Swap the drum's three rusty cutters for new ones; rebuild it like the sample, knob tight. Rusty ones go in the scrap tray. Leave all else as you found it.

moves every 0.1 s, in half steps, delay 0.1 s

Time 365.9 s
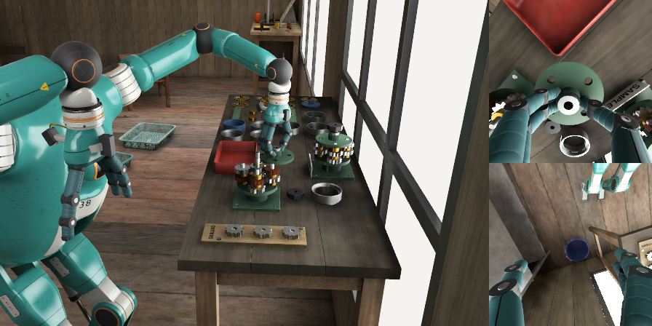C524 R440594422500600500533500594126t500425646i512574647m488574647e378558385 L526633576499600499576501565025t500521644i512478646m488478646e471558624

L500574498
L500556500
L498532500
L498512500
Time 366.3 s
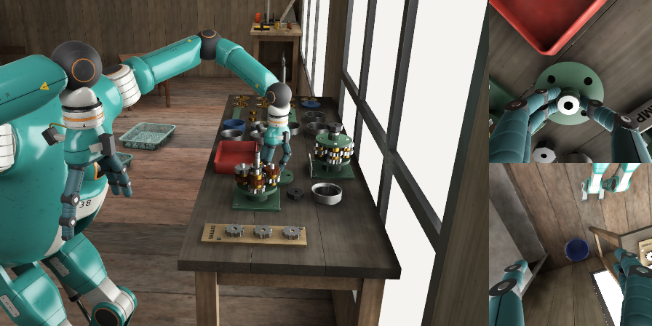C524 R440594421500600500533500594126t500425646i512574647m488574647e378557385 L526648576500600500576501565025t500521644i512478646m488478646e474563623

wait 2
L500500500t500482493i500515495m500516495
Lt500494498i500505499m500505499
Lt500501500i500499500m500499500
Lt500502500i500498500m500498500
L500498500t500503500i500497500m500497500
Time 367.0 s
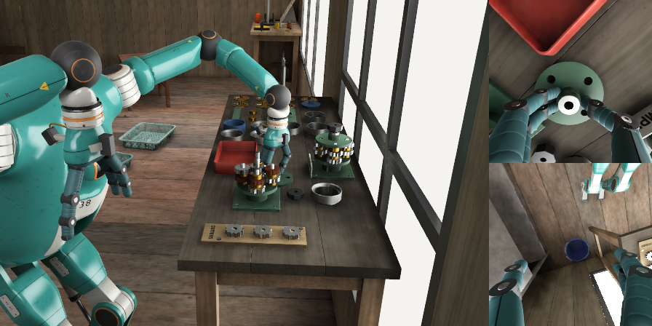C524 R440594421500600500533500594126t500425646i512574647m488574647e378557385 L526649576500600499576501565029t500523645i512477646m488477647e474563623

L500494500t500503500i500496500m500496500
L500478500t500510500i500491500m500491500
L500456500
L500430500t500507501
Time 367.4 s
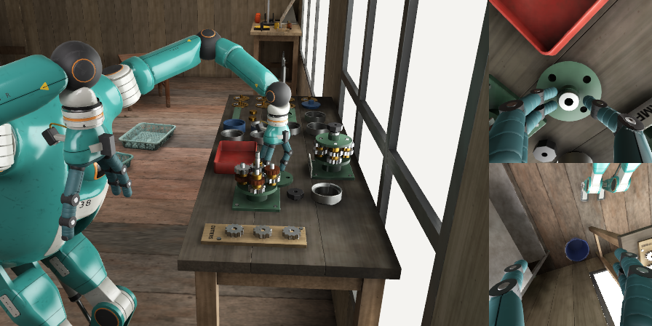C524 R440594422500600500533500594126t500425646i512574647m488574647e378557385 L526646576500600499576500565042t500530645i512471647m488471647e474563623

L500410498e485472505
L498402491502502500500
L494400478502508500500
L486416458500518500500
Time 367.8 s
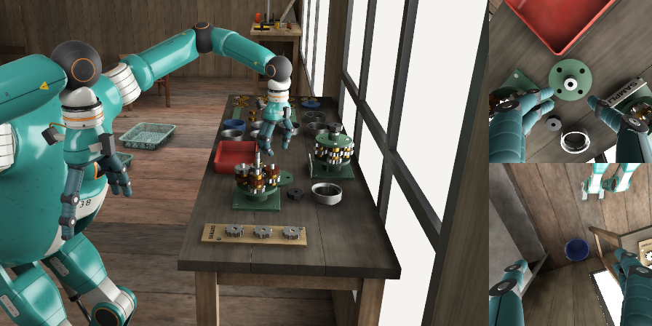C524 R440594422500600500534500594126t500425646i512574647m488574647e378557385 L526626575500600500577500564050t500534646i512467646m488467647e471558624

L479434439500526500500
L472454415500534500500
L467472396500542500500
L463490389500546502500e532476439
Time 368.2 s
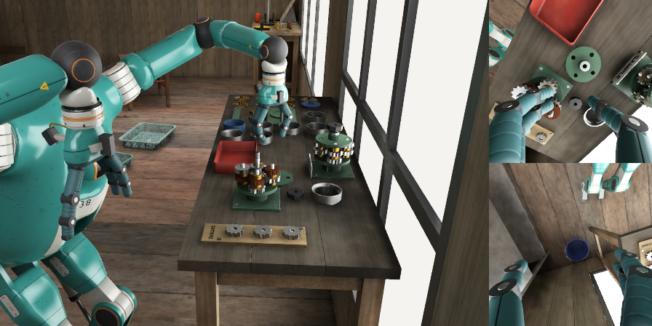C524 R440594422500600500533500594126t500425646i512574647m488574647e378557385 L520613559501600500589500545050t500534646i512467646m488467647e473553620

L462504391500546502500
L469516408500538500500
L475528428500530500500
L485536452498520500500
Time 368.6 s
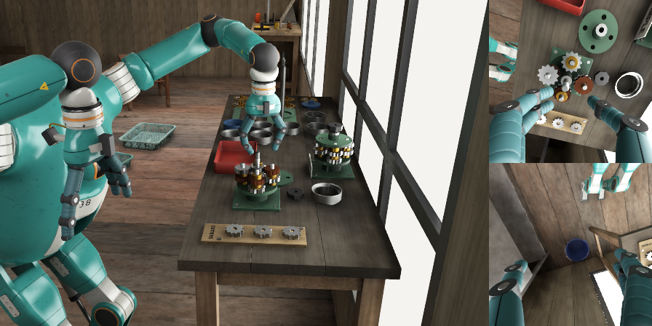C524 R440594421500600500533500594126t500425646i512574647m488574647e378557385 L513614538500600501599500515050t500534646i512467646m488467647e480550606

L489542471498512500500
L496544489
L498542498
L500536500
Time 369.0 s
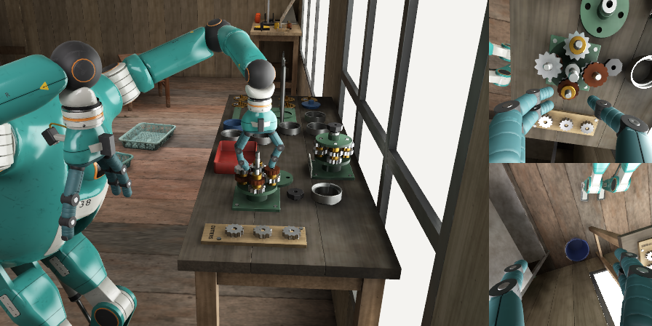C524 R440594422500600500533500594126t500425646i512574647m488574647e378557385 L511623532500600500600500508050t500534646i512467646m488467647e483552601

L500528500500500500500
L500514500
L500504500
hold
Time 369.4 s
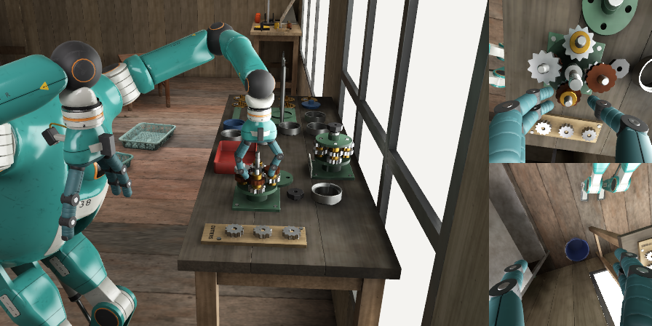C524 R440594422500600500533500594126t500425646i512574647m488574647e378557385 L511628532500600500600500508050t500534646i512467646m488467647e485555601

hold
Lt500491500i500508500m500508500
L502500502t500488500i500512500m500512500
Lt500487500i500512500m500512500
Lt500498499i500501500m500501500
Lt500494498i500503499m500504499
